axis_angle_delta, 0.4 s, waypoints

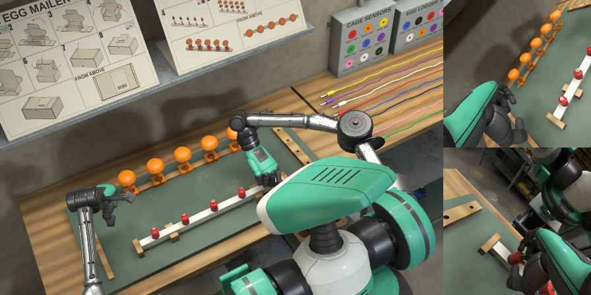R 501 -73 64, 0 1 -100, -98 -19 0, 16, tips 17 26 106, 17 69 108, 6 44 74, -10 40 66, -22 39 60. L 534 389 181, 0 1 -100, -90 44 0, 17, tips 17 -25 106, 17 -70 108, 6 -44 74, -10 -40 66, -21 -39 59. Base. Camera -423 447 1306, 65 -27 -71, -46 -88 -9

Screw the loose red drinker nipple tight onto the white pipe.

right position: 0.0 0.0 0.0; rotation: -0.51 -0.50 -0.70 0.2; gripper: 0.8; thumb: 0.0 0.2 0.1; index: 0.1 -0.9 0.0; middle: 0.0 0.0 0.0; ring: 0.0 0.0 0.0; little: 0.0 0.0 0.0
left position: 0.0 0.0 0.0; thumb: 0.0 0.0 0.0; index: 0.0 0.0 0.0; middle: 0.0 0.0 0.0; ring: 0.0 0.0 -0.1; little: 0.0 0.0 0.0
base: 0.0 0.0 0.0
